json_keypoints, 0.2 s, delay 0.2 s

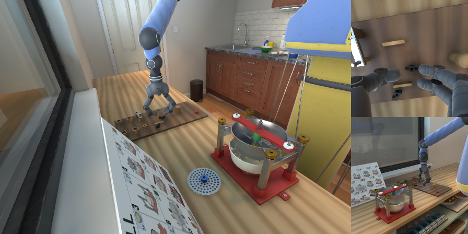R 703 -445 44, 0 0 -100, -95 30 0, 33, tips 0 -29 158, 15 27 160, -15 27 160. Base. Camera 1030 261 455, -44 -75 -49, -84 54 -6
{"arm": {"points": [703.0, -445.4, 163.9, 728.2, -453.3, 43.9, 677.3, -437.0, 44.0], "thumb": [0.0, -28.9, 158.4], "index": [15.2, 27.1, 160.3], "middle": [-15.2, 27.1, 159.9]}, "base": [0.0, 0.0, 0.000]}

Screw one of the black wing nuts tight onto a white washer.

{"arm": {"points": [701.2, -444.0, 136.1, 723.3, -451.0, 16.1, 678.6, -436.7, 16.2], "thumb": [0.0, -23.9, 158.4], "index": [15.2, 22.1, 160.3], "middle": [-15.2, 23.1, 159.9]}}
